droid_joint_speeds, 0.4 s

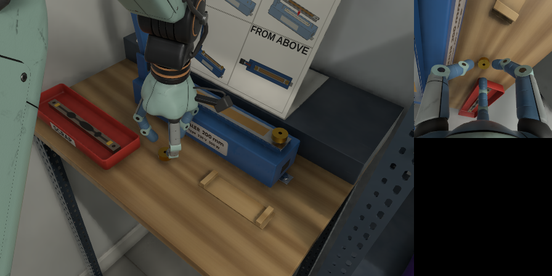R joints -3 24 100 5 45 -152, 487 41 51, 3 7 -100, -88 48 1, 39, tips 0 -27 146, 24 14 146, -24 14 147. Torso joints 239. Base. Camera 48 -141 517, 70 17 -70, 28 -96 4

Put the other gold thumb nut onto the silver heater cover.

[-0.02, 0.03, 0.03, 0.03, -0.07, -0.63, 0.73, 0.000, 0.000, 0.000, 0.000, 0.000, 0.000, 0.000, 0.000, 0.000, 0.000, 0.000, 0.000, 0.000]
